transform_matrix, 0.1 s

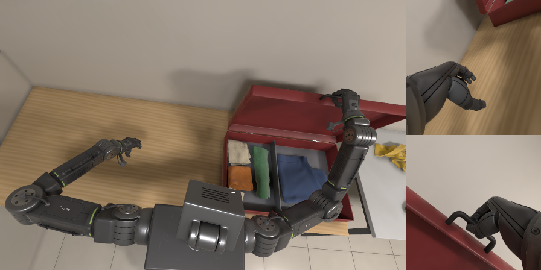R 587 -491 1358, 75 -1 -66, 66 0 75, 0, tips 13 32 103, 16 41 104, 4 40 104, -10 44 101, -23 46 92. L 419 313 957, 0 0 -100, -82 57 0, 50, tips 12 -8 105, 18 -70 105, 3 -70 105, -11 -71 102, -23 -73 92. Base. Camera 38 62 1965, 45 -7 -89, 7 -99 12
right matrix: 0.002 0.660 0.751 0.587 1.000 0.004 -0.006 -0.491 -0.007 0.751 -0.660 1.358; gripper: 0.000; thumb: 0.013 0.032 0.103; index: 0.016 0.041 0.104; middle: 0.004 0.040 0.104; ring: -0.010 0.044 0.101; little: -0.023 0.046 0.092
left matrix: -0.571 -0.821 -0.001 0.419 -0.821 0.571 -0.002 0.313 0.002 0.000 -1.000 0.957; gripper: 0.050; thumb: 0.012 -0.008 0.105; index: 0.018 -0.070 0.105; middle: 0.003 -0.070 0.105; ring: -0.011 -0.071 0.102; little: -0.023 -0.073 0.092
base: 0.000 0.000 0.000

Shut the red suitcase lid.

right matrix: -0.006 0.657 0.754 0.540 1.000 0.001 0.007 -0.491 0.004 0.754 -0.657 1.352; thumb: 0.016 0.057 0.090; index: 0.016 0.031 0.099; middle: 0.004 0.037 0.103; ring: -0.010 0.042 0.100; little: -0.021 0.043 0.090
left matrix: -0.571 -0.821 -0.002 0.419 -0.821 0.571 0.000 0.312 0.001 0.001 -1.000 0.958; little: -0.023 -0.072 0.092
